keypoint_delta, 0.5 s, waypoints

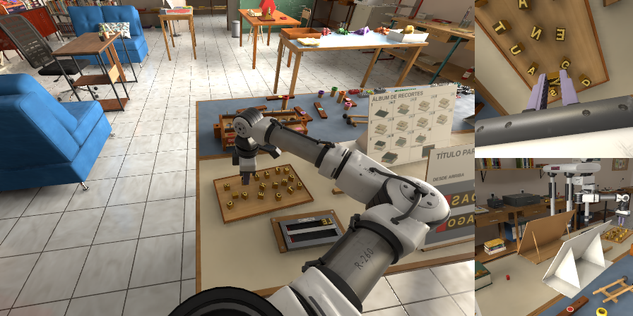R 29 517 450, 0 100 1, 2 1 -100, 20. Base. Head -8 43. Camera 607, 0 69 73, 100 0 0

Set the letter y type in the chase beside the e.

R550493470514500475487500525 B500500500
